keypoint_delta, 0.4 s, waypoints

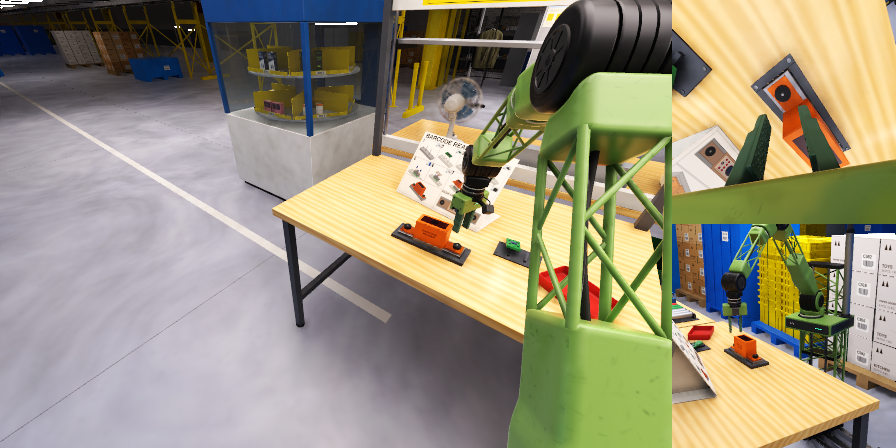R 416 559 757, 0 100 0, -87 0 -49, 36. Base. Camera 666, 0 58 82, 100 0 0

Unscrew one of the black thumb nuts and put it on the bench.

R505571493 B500500500
